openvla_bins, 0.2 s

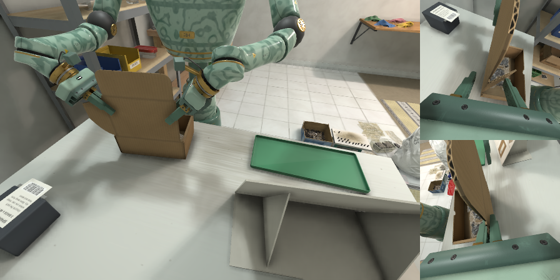R -294 -91 563, 69 60 41, -13 66 -74, 3. L -106 -78 553, -71 46 53, 13 -66 74, 60. Base. Camera 1297, 1 -75 -66

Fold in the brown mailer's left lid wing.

128 128 128 128 128 128 0 128 128 129 128 129 128 47 128 128 128
